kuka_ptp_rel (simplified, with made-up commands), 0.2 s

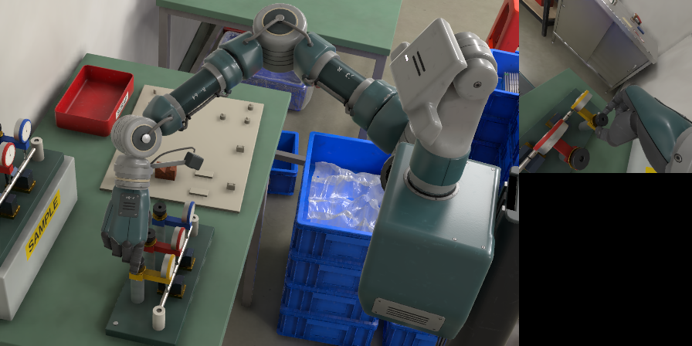R joints 100 29 -112 92 -49 50 118, 498 34 129, 1 -1 -100, -26 97 -1, 14, tips 15 27 125, 15 67 126, 7 45 62, -10 43 56, -22 42 51. Torso joints 716. Base. Camera 115 884 1183, 16 -73 -67, -95 -29 10

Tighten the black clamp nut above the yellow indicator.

PTP_REL {A1 -3.71, A2 -5.69, A3 4.53, A4 -9.92, A5 2.40, A6 17.55, A7 -21.10}
GRIP(17.6)
SET_thumb({thumb_x -0.1, thumb_y -2.9, thumb_z 0.0})
SET_index({index_x -0.2, index_y 3.0, index_z 0.3})
